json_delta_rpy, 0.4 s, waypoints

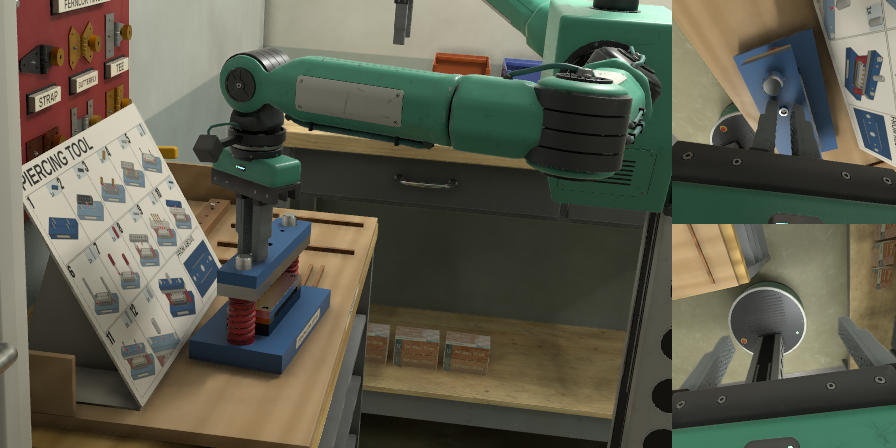R 410 -201 341, 0 1 -100, 0 -100 -1, 110. L 509 547 157, 0 -1 -100, 83 -56 0, 15. Base. Camera 253 1670 566, 13 -94 -31, -99 -16 6

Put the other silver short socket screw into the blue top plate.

{"right": {"position": {"x": -0.2, "y": -0.2, "z": 0.0}, "rotation": {"roll": 0.1, "pitch": 0.0, "yaw": 0.0}}, "left": {"position": {"x": -0.2, "y": -0.4, "z": 1.8}, "rotation": {"roll": 0.0, "pitch": 0.1, "yaw": -0.9}}}
